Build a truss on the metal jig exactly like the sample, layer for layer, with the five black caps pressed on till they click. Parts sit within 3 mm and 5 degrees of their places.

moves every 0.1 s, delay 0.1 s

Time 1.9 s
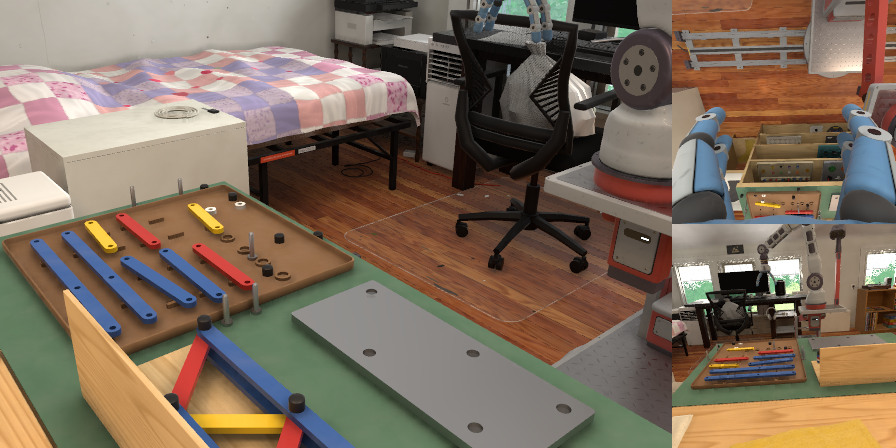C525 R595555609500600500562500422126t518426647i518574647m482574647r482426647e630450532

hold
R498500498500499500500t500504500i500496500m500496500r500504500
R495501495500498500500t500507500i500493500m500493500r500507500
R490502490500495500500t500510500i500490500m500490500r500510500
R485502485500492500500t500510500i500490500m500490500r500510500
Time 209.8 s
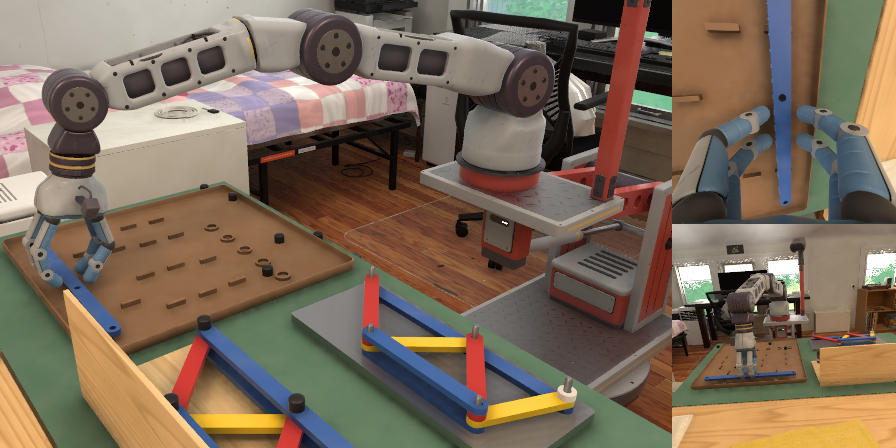C525 R408620467486598488423481439029t518477647i518522646m482523646r482477646e498549522

R500505500
R500504500
hold
hold
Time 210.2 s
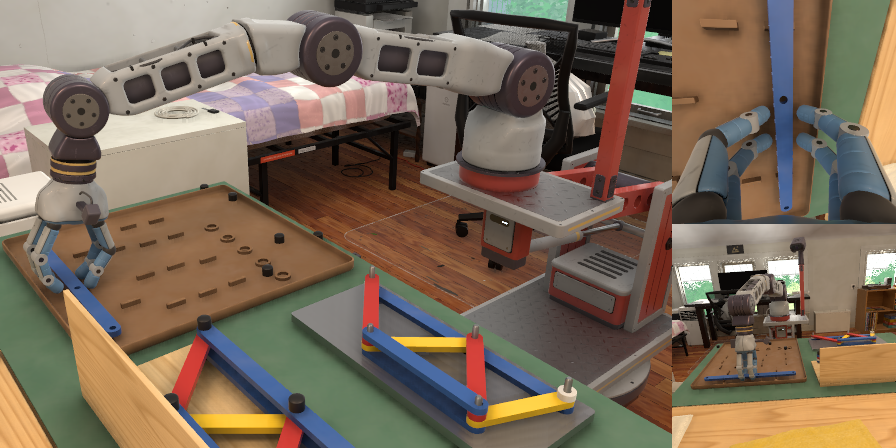C525 R408622467486598488423481439029t518477647i518522646m482523646r482477646e498550522

R500500500
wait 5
Rt500503500i500497500m500497500r500503500
Rt500505500i500496500m500495500r500504500
Rt500505500r500504500
Rt500505500i500496500m500495500r500504500
Rt500505500i500496500m500495500r500504500
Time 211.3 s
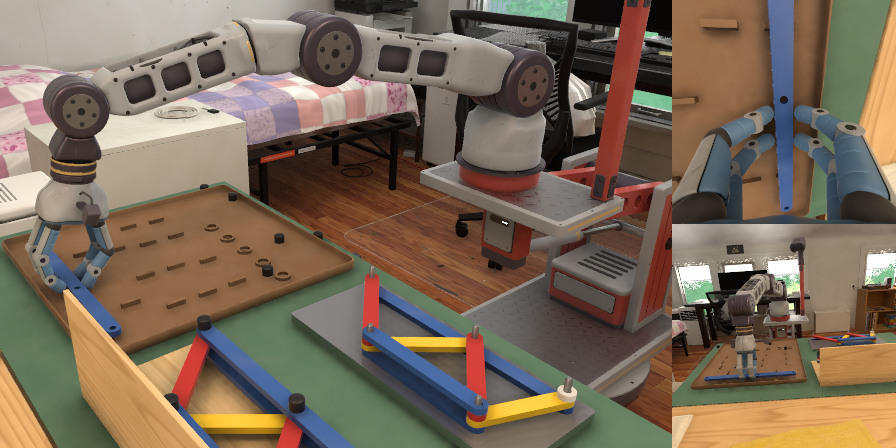C525 R408622467486598488423481439021t518482647i518519646m482518646r482481646e498550522

Rt500501500i500496500m500498500r500504500
Ri500501500m500501500r500505500
Rt500505498i500496498m500494498r500504498
Rt500510496i500489496m500487495r500510496
Rt500513495i500483493m500481492r500515493
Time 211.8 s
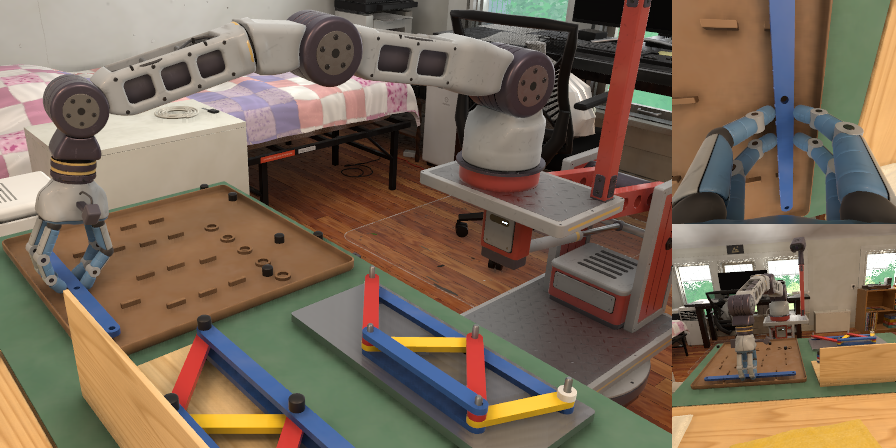C525 R408622467486598488423481439018t518484647i518518646m482518647r482484647e498549522

Ri500483494r500516493
Rm500484494
hold
hold
R500496500
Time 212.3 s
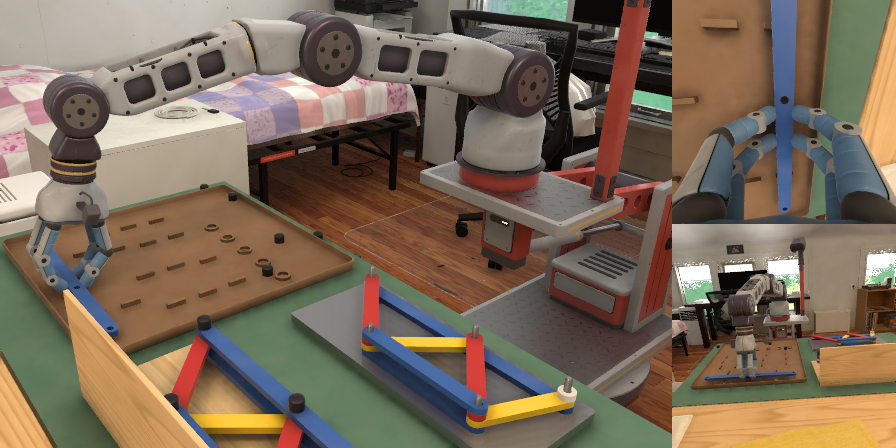C525 R408622467486598488423481439015t519485646i518516646m482516646r482485646e498550522

R500490500
R501482500
R503476499
R509470497
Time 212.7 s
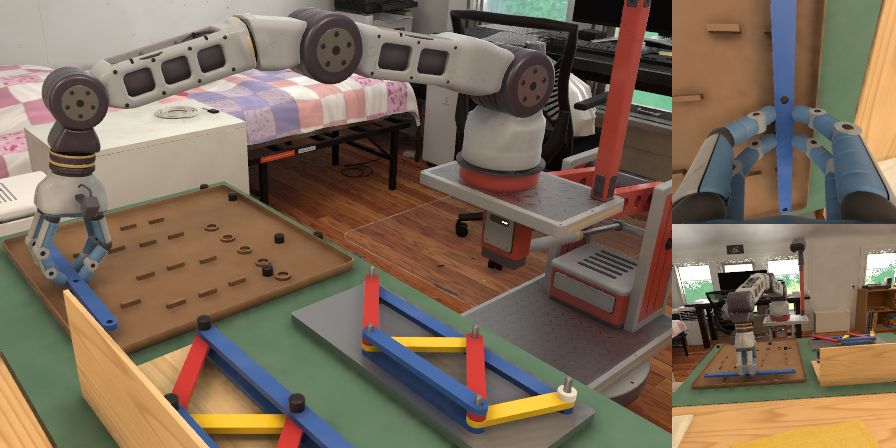C525 R408618467486598488423481439015t519485646i518516646m482516646r482485646e498548522

R517468495
R528468493
R538473490501500499500
R547479487
